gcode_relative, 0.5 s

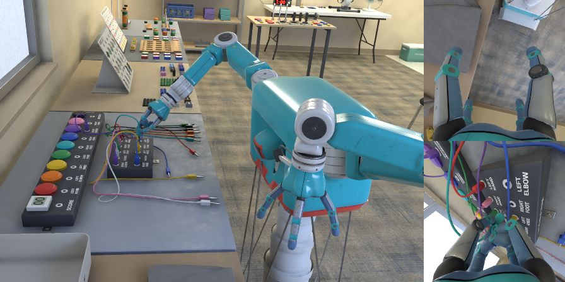R 487 -359 886, 72 21 -66, -37 92 -12, 8, tips 0 -7 126, -12 0 96, 0 14 123, 18 0 76. L 234 458 1025, 0 0 -100, -50 -87 0, 126, tips 0 73 123, 73 0 123, 0 -73 123, -73 0 123. Base. Camera 577 1105 1506, -22 -89 -41, -98 21 6

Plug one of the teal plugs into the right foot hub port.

T1 G91 G1 X3.4 Y6.8 Z-13.4 A2.0 B-1.1 C0.0 S0.0
